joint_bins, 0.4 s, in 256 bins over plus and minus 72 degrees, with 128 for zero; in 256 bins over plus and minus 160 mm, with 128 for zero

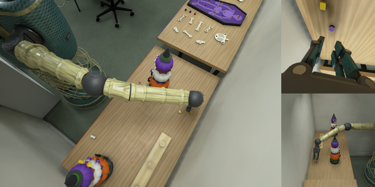R joints 98 23 54 36 145 55 131, 1112 -282 91, 35 38 -86, -73 68 0, 31. Torso joints 502. Base. Camera 809 -649 947, -7 38 -92, 99 15 -1

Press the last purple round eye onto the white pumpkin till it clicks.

123 128 136 125 121 128 129 71 127 128 128 128
